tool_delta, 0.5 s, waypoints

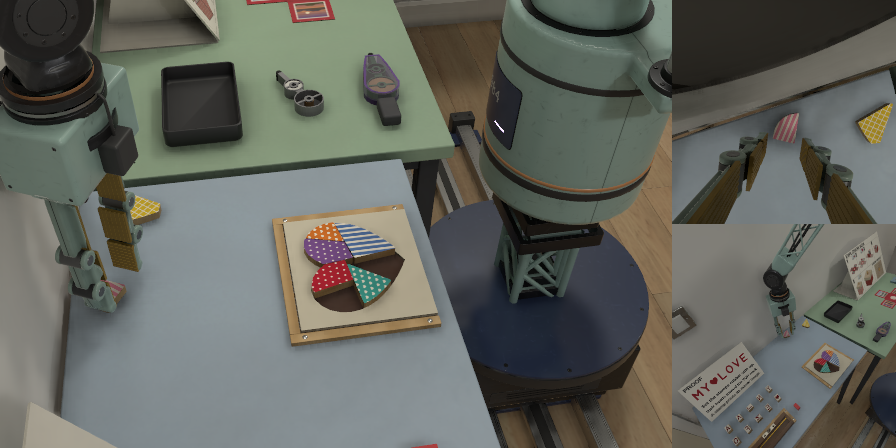R -246 657 573, 1 100 0, 29 0 96, 50. Base. Camera 1511, 0 71 70, 100 -1 0

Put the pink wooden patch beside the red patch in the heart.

R500499519500500500500 B500501500
